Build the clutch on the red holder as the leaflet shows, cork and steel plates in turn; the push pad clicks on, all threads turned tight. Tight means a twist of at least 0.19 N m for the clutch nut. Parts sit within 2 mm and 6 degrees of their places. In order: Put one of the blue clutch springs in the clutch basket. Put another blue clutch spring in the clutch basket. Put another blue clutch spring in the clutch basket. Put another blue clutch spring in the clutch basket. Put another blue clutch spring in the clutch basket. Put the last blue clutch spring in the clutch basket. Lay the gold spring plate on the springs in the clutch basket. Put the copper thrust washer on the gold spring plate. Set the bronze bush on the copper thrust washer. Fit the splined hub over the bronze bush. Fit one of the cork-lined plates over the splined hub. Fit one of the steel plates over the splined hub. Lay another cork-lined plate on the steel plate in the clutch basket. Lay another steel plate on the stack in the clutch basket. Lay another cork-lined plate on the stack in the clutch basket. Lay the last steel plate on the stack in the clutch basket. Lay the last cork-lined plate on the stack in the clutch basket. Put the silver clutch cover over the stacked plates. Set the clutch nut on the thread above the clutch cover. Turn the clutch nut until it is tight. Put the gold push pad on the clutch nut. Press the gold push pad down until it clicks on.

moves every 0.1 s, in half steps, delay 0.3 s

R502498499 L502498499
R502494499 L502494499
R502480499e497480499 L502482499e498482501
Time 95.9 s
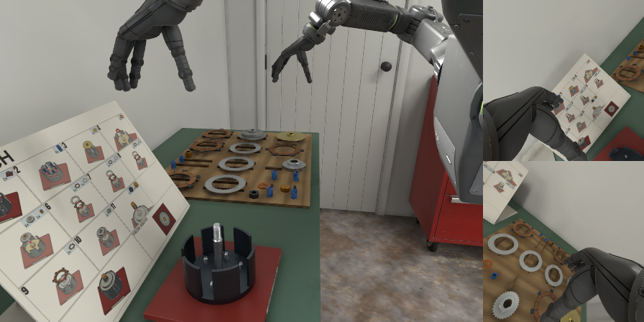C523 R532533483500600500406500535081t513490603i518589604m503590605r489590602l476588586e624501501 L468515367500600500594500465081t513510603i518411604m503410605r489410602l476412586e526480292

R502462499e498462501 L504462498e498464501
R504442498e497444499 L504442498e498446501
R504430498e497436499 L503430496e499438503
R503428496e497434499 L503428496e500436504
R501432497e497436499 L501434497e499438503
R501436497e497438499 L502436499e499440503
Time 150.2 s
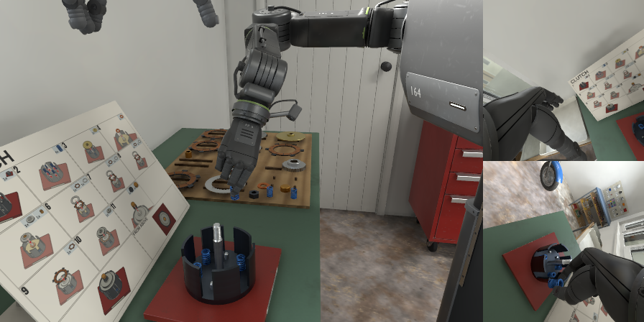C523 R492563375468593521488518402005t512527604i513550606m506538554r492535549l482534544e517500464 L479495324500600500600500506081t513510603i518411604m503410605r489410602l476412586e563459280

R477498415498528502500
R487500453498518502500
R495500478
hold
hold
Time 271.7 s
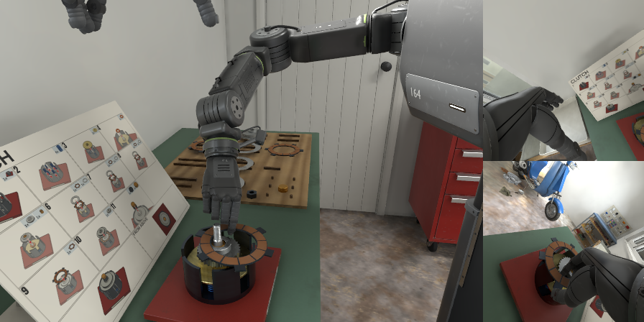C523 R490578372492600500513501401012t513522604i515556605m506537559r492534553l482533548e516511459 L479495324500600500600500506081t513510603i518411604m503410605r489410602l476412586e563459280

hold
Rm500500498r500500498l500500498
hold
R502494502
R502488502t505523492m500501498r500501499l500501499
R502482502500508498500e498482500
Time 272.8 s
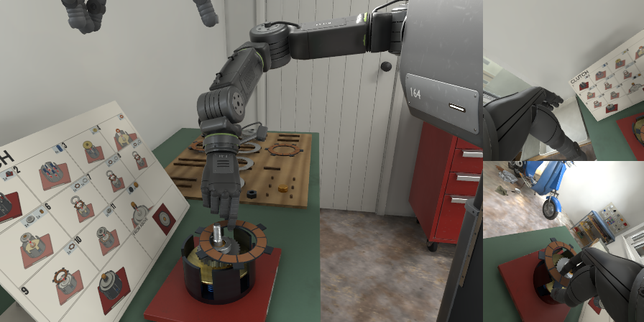C523 R490575372493600501508502400012t514522604i515556606m506538553r492535548l482534543e516509460 L479495324500600500600500506081t513510603i518411604m503410605r489410602l476412586e563459280

R500486500500552492500
R500490500500538494500e500474496
R502492502498524496500
R502496502
Rt504524492r499501499
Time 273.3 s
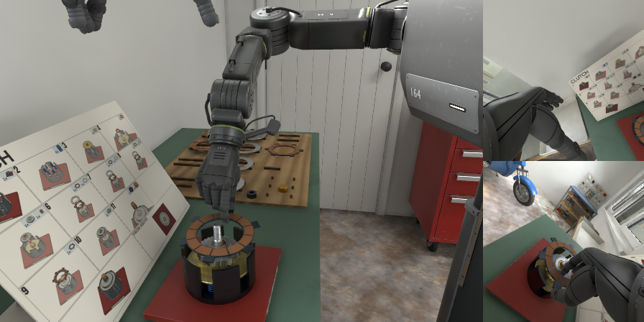C523 R489572372500600504472503404012t514522604i515556606m506538553r492535547l482535542e515501459 L479495324500600500600500506081t513510603i518411604m503410605r489410602l476412586e563459280

hold
R502498502500500500500
hold
hold
R502502500502496500500
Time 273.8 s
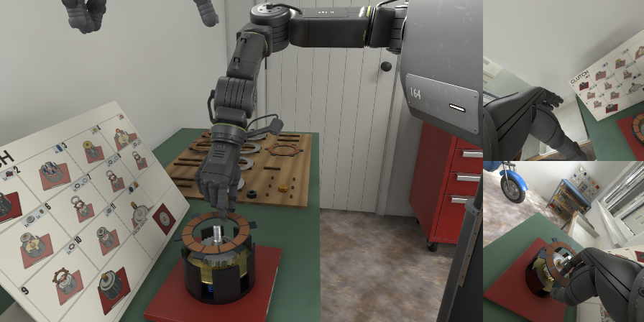C523 R489572372501600503464503407012t515522604i515556606m506538553r491536547l482535542e515499459 L479495324500600500600500506081t513510603i518411604m503410605r489410602l476412586e563459280

R502508500502494502500
R502516500504488502500
R500524500504484502500
R500526500504486502500
R500528500502490502500
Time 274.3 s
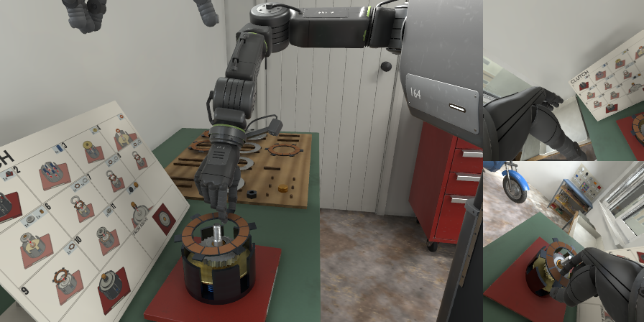C523 R489572372501600504466504406012t515522604i515556606m506538553r491536547l482535542e515499459 L479495324500600500600500506081t513510603i518411604m503410605r489410602l476412586e563459280

R502522500
R502516502
hold
hold
hold
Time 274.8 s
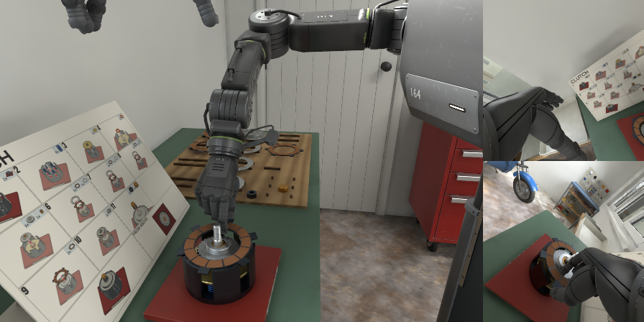C523 R489577371500600506473506404012t515522604i515556606m506538553r491536547l482535542e515502457 L479495324500600500600500506081t513510603i518411604m503410605r489410602l476412586e563459280

hold
Rt501512497i500488497
Rt501500500i500499500
Rt500499500i500501500
Rt500499500i500502500
Rt500499500i500502500
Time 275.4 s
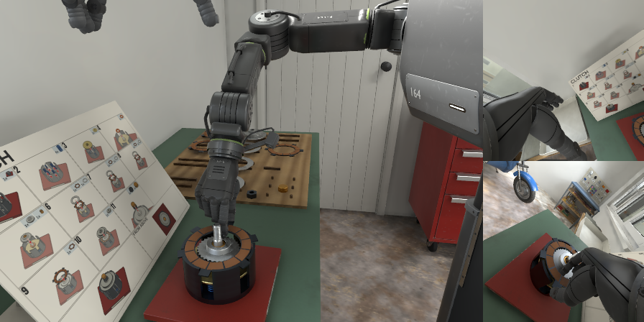C523 R489578372500600506473506404012t515522605i515556606m506538553r491536547l482535542e515503457 L479495324500600500600500506081t513510603i518411604m503410605r489410602l476412586e563459280

Rt500498500i500503500
Rt499494500i499508500m500499504r500499503l500499503
Rt498495500i498508500m500500505
Rt498497500i498508500m500500505r500498506l501498505
Ri498505499m500500505r500500503l500499502
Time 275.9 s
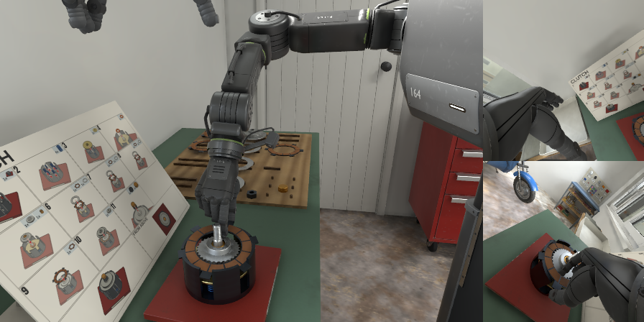C523 R489578372500600506473506404017t515519605i515558606m506538553r491536547l482535542e515503457 L479495324500600500600500506081t513510603i518411604m503410605r489410602l476412586e563459280

Ri498504499m500499504r500500503l500500501
Rm500499503l500500501
Ri499502500r500500502
hold
Rm500500501l501500501
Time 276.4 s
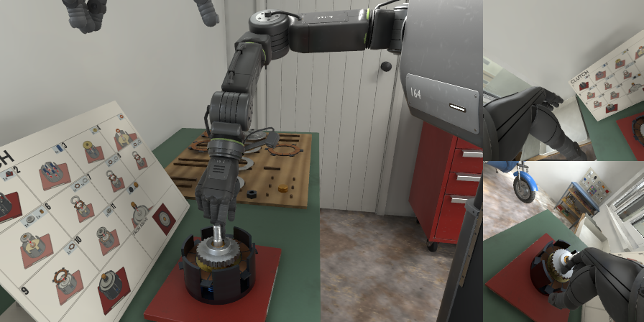C523 R489578372500600506473506404024t513514605i513566605m506537560r491535552l481533547e515503457 L479495324500600500600500506081t513510603i518411604m503410605r489410602l476412586e563459280

Ri499501501r500500501l501500501
Rl500500501
R502492500i500501501r500499501l500500501
R502478500l500500501
R502454504i501500500
R503426510500504500500i501498500e505454514
R506416530500514500500t500505500i501493500
R507426556498530500500
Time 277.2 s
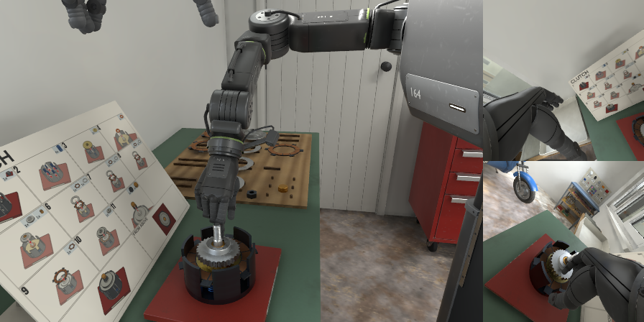C523 R489577371500600506473506404024t513514605i512567606m506536562r491534555l482533549e515502457 L479495324500600500600500506081t513510603i518411604m503410605r489410602l476412586e563459280

R509450586498548500500i500496499
R511478612496562502500t500513497i501487497m500500498r500500499l501500499
R512500628496572502500t500501500i500499500m499500500r501500500l501500500
R514516633494576502500t499498500
R515528637494578502500r500500501l500500501
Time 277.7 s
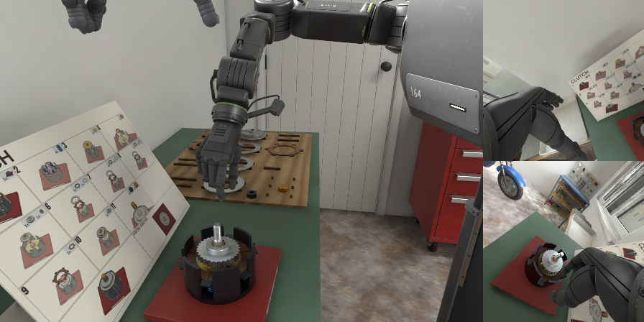C523 R489564378500600506462505408017t513519605i513560606m506536562r491534555l482533550e518493465 L479495324500600500600500506081t513510603i518411604m503410605r489410602l476412586e563459280

R515536637496578502500e564542596
R513542637496580504500t500499500e565546584
R513546637498580504500e565542576
R513552637498580504500
R515556637498580504500
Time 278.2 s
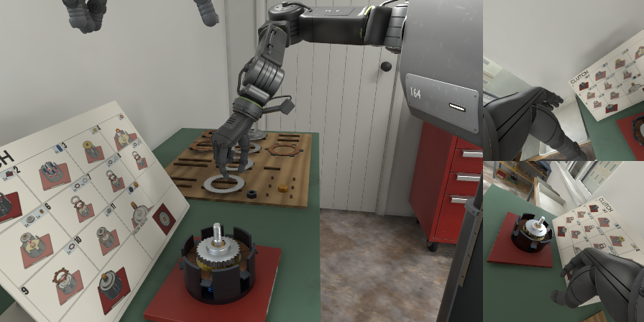C523 R492567406501600501419501441015t512520604i513559606m505536562r492534556l482533550e529497486 L479495325500600500600500506081t513510603i518411604m503410605r489410602l476412586e563459280

R514560635500578504500
R514562631500576504500
R513554613500564504500e544528527
R509544588502550504500
R508528558502534502500
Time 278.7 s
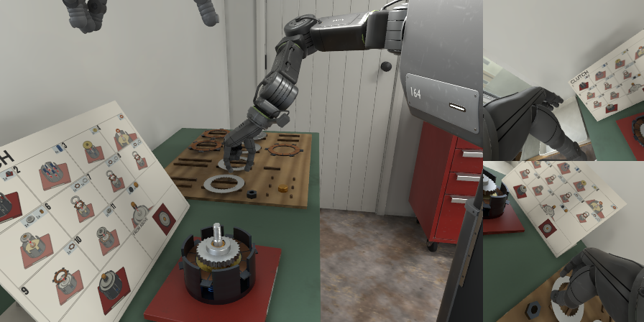C523 R494578432498600500400498490015t512520604i513559606m505536562r492534556l482533550e542505500 L479495325500600500600500506081t513510603i518411604m503410605r489410602l476412586e563459280

hold
hold
hold
R502500502
hold
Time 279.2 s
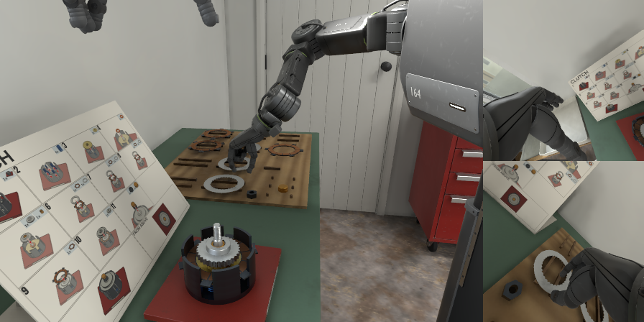C523 R495584446496600501402496518015t512520604i513559606m505536562r492534556l482533550e549509504 L479495325500600500600500506081t513510603i518411604m503410605r489410602l476412586e563459280

hold
R500506496
R500514494
R497528488
R497540488
R497544488
R500542492
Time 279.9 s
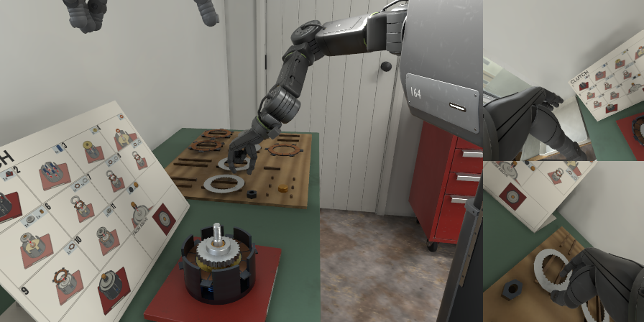C523 R495586446497600501402496519015t512520604i513559606m505536562r492534556l482533550e548510504 L479495325500600500600500506081t513510603i518411604m503410605r489410602l476412586e563459280

R500532496
R502522498
hold
hold
hold
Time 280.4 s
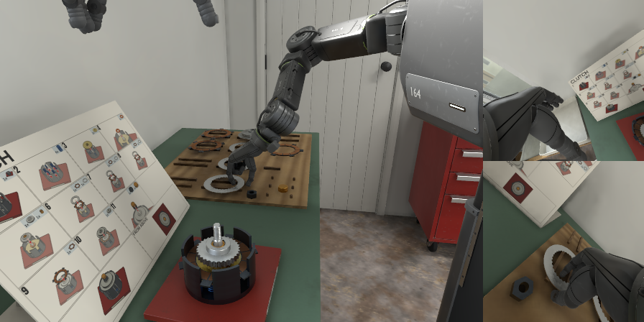C523 R494594444497600501402497519015t512520604i513559606m505536562r492534556l482533550e545514501 L479495325500600500600500506081t513510603i518411604m503410605r489410602l476412586e563459280

Rt501504500i500494500
hold
Rt501504500i500494499
Rt501505500i500494500
Rt501505500i500495500
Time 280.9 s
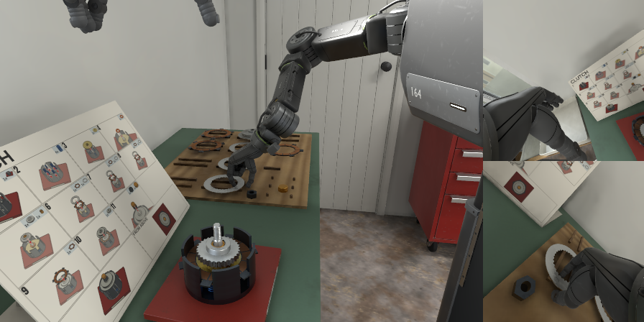C523 R494594444497600501402497519013t512520604i513556606m505536562r492534556l482533550e544514501 L479495325500600500600500506081t513510603i518411604m503410605r489410602l476412586e563459280

Rt501506500i500495500
Rt501506500
R500504502t501506499i501495499r500500499
Rt502509497i502491497m501500498r500500497l500500498
Rm501500497
Rt502512497i501491497l501500498
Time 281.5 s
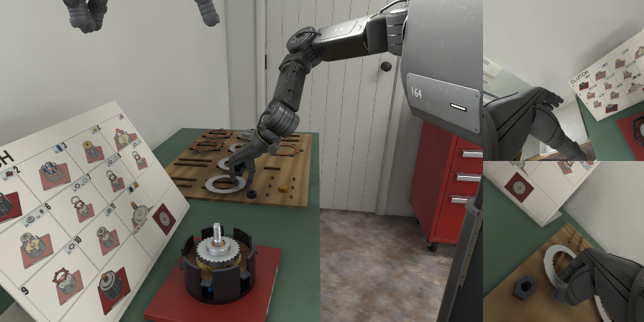C523 R494594444497600501402497519008t512522605i513549606m505536562r492534556l482533550e544514501 L479495324500600500600500506081t513510603i518411604m503410605r489410602l476412586e563459280

Rt501509498i500495498m500500497r500500498l501500498
Rm500500497r500500498
Rr500500498l500500498
Ri500498500m500500497r500500498l500500498
Rr500500498
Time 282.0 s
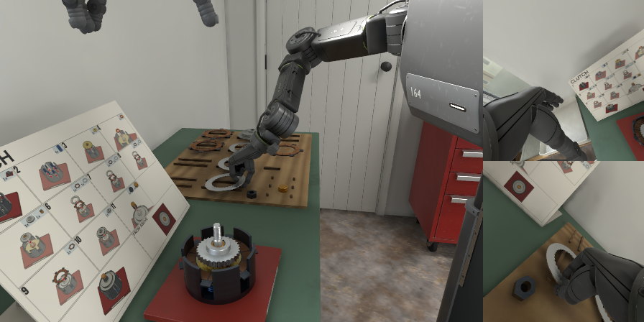C523 R494595444497600501402497519000t513530603i514542603m506536558r492534552l482533547e544514501 L479495325500600500600500506081t513510603i518411604m503410605r489410602l476412586e563459280

Rt500503500r500501498l500501498
R500494502m500501499
R500484502i501497499
R494466502t500504499i501496499m500501499r500501499e500482502
R486440503e504470508
R472422504e502460508
R458414507t500504499i500495498e502458508
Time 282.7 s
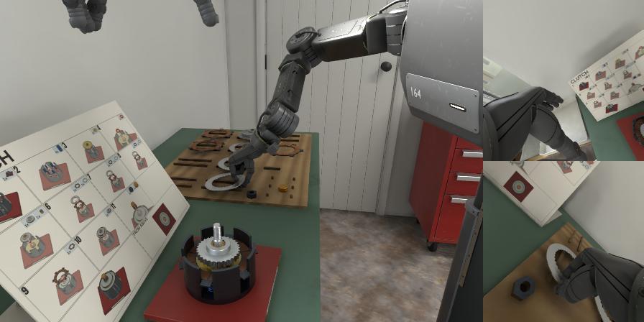C523 R494594444497600501402497519000t513530604i514542604m506537555r492534549l482534544e545514501 L479495325500600500600500506081t513510603i518411604m503410605r489410602l476412586e563459280

R443414512e498462502
R431420514e492464497
R427422515e488464493
R431420510t501504499
R442414496500498502500
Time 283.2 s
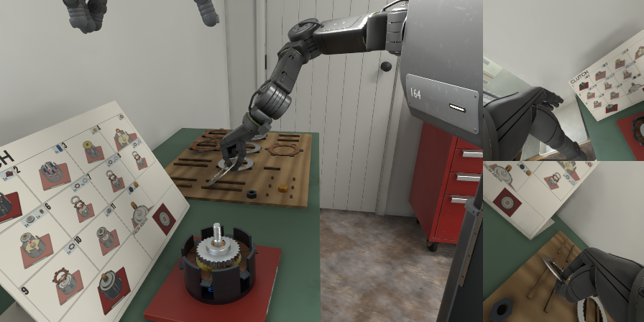C523 R488581445497600501402496519000t513531603i514541604m506538554r492535548l482534544e545507502 L479495325500600500600500506081t513510603i518411604m503410605r489410602l476412586e563459280

R458412473500496502500
R472418442500492504500
R484426409500486504500e451466457
R493436386500484506500
R498442374500482506500
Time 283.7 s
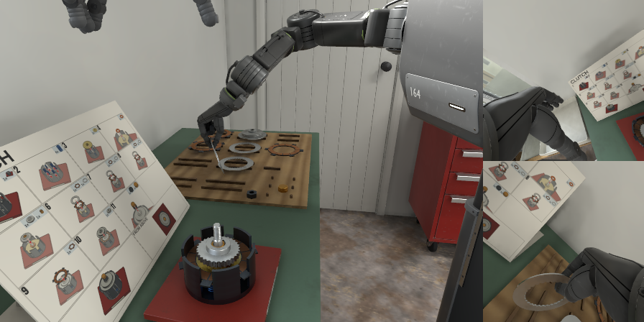C523 R475566446497600501402496519000t513533603i515539603m506538554r492535548l482534544e543501501 L479495325500600500600500506081t513510603i518411604m503410605r489410602l476412586e563459280

R500446370500482506500
R500450366500480506500t500502500e437472422
R502456366500480506500e438456408
R500462364500480506500e442454401
R501470362498480506500t500502499i501497499e448462399
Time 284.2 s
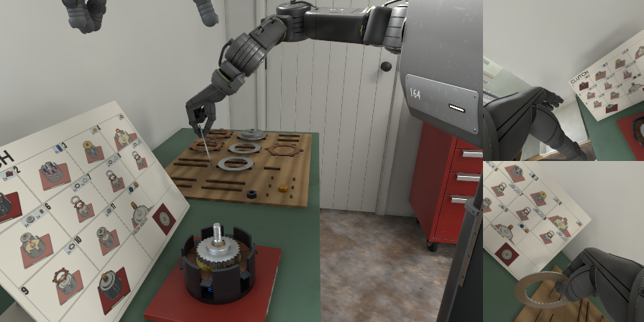C523 R472553426493600501401493509000t513534603i515539603m506538554r492535548l482534544e533495491 L479495325500600500600500506081t513510603i518411604m503410605r489410602l476412586e563459280

R499476362498480506500
R501482360498480506500
R499486360499480508500
R501492360499478508500t500503499i500498500e467500392
R501496362499478508500
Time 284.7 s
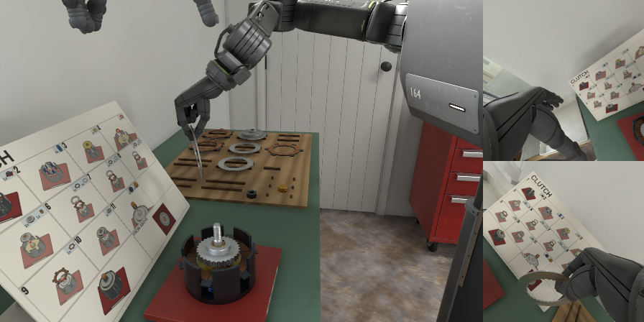C523 R472547402490599500401490497000t513534603i515539603m506538554r492535548l482534544e521488472 L479495324500600500600500506081t513510603i518411604m503410605r489410602l476412586e563459280

R501498364498480506500
R500498366496480506500t501505499i501494498
R501498384496482506500e492510406
R500498410t501506499e497508426
R500498444498490504500i500494497
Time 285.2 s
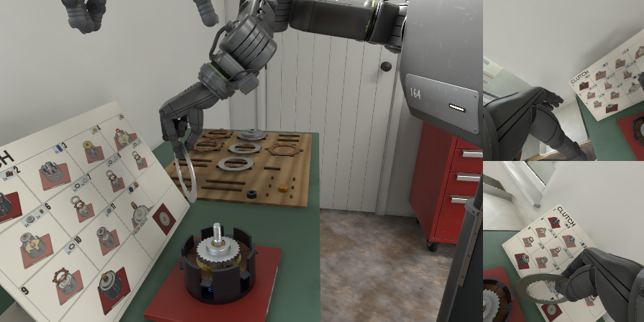C523 R471545372486599498403485482000t512534603i515539604m506538554r492535548l482534544e515488451 L479495324500600500600500506081t513510603i518411604m503410605r489410602l476412586e563459280

R502498472t501507498i500493497
hold
R502498500
hold
hold
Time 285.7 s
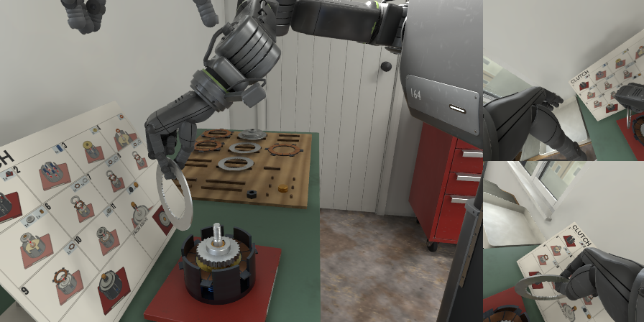C523 R471545354483598496405483473000t511534604i515538604m506538554r492535548l482534544e514490437 L479495324500600500600500506081t513510603i518411604m503410605r489410602l476412586e563459280

R500510504
R500524506
R501548510498502500500
R503566512
R515572513
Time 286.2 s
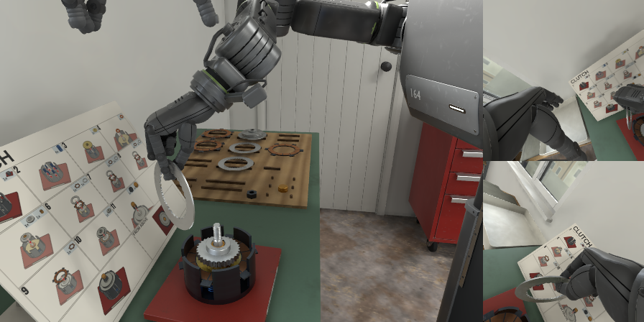C523 R471545354483598495405482473000t511534604i515538604m506538554r492535548l482534544e514490436 L479495324500600500600500506081t513510603i518411604m503410605r489410602l476412586e563459280

R529566514e496536502
R549552517500500498500e499520510
R565538520
R574532523
R576530523
